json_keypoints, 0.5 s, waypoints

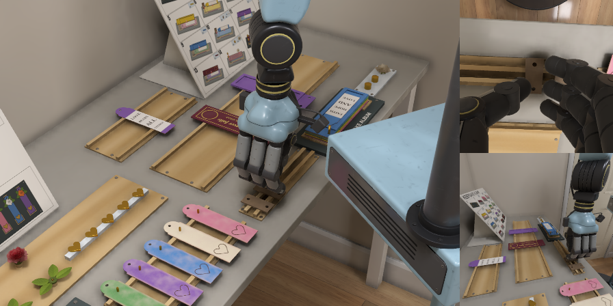R 339 239 57, 0 0 -100, -54 84 0, 13, tips 0 -18 175, 30 18 178, 0 18 178, -30 17 178. Camera -551 718 853, 73 -33 -60, -41 -91 -1
{"arm": {"points": [339.6, 239.2, 177.0, 348.2, 224.8, 57.0, 330.5, 252.8, 57.0], "thumb": [0.0, -18.4, 175.3], "index": [30.3, 17.9, 178.0], "middle": [0.0, 18.0, 177.9], "ring": [-30.3, 16.6, 178.5]}}

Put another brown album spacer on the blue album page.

{"arm": {"points": [339.9, 240.0, 173.3, 347.7, 226.8, 53.2, 330.5, 253.9, 53.4], "thumb": [0.0, -18.9, 176.3], "index": [30.3, 16.8, 177.9], "middle": [0.0, 16.9, 177.9], "ring": [-30.3, 16.4, 177.8]}}
